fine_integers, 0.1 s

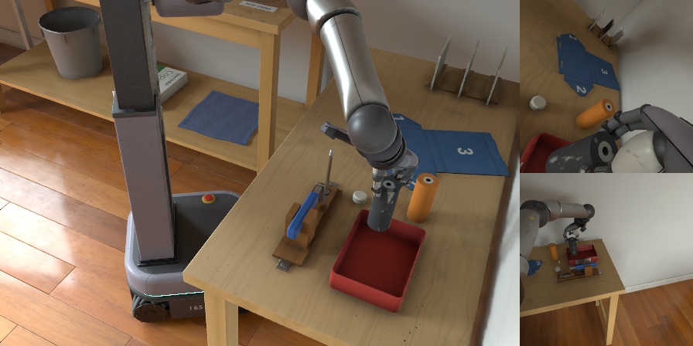R 366 -591 152, -1 0 -100, 87 50 0, 32, tips 13 16 104, 21 60 105, 6 61 105, -9 36 47. Base. Camera 37 -1233 773, 12 74 -66, 99 -13 3
36607,-59106,15203,-15720,-27134,34,3235,1349,1567,10446,2071,6018,10517,556,6107,10535,-860,3583,4726,0,0,0

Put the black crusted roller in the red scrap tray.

36627,-59068,12331,-15720,-27136,47,1782,1547,3754,9856,1893,4944,10239,516,4945,10143,-857,3547,4798,2,-1,2
